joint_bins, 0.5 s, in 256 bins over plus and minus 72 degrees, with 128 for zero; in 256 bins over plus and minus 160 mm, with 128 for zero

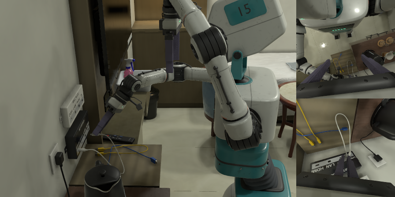R joints 84 23 -80 86 66 -58 69, 635 23 181, 53 44 -73, -9 88 47, 11. L joints 160 8 -109 69 -23 110 -119, 304 29 509, 0 0 -100, 0 100 0, 128. Torso joints 334. Base. Camera 108 1191 909, 22 -88 -42, -97 -23 -4

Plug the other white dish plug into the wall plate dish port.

118 129 150 117 163 152 111 1 128 128 128 129 128 128 128 255 129 128 128 128
